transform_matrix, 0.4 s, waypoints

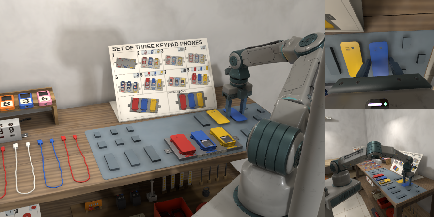R 430 -471 18, 0 0 -100, -44 -90 1, 55. Base. Camera -242 778 716, 58 -68 -44, -76 -65 2
matrix: 0.898 -0.440 -0.004 0.430 -0.440 -0.898 -0.005 -0.471 -0.002 0.006 -1.000 0.018; gripper: 0.055
base: 0.000 0.000 0.000

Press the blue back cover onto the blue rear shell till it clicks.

matrix: 0.900 -0.436 -0.004 0.430 -0.436 -0.900 -0.004 -0.471 -0.002 0.006 -1.000 0.026; gripper: 0.044
